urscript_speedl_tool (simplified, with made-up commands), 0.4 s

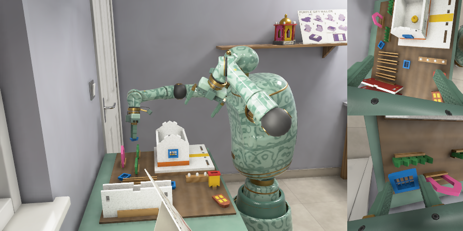R -232 566 1590, -5 96 -29, 29 -26 -92, 46. L 98 325 1236, -44 83 35, 88 48 -2, 110. Base. Camera 1479, -1 28 96, 100 3 0

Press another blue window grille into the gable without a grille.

right: speedl(in_tool([0.131, 0.004, -0.050, -0.68, 0.29, 0.89]), a=5)
right: rq_move(159)
left: speedl(in_tool([0.000, 0.000, 0.000, 0.00, 0.00, 0.00]), a=5)
left: rq_move(0)
set_base([0.000, 0.000, 0.000])
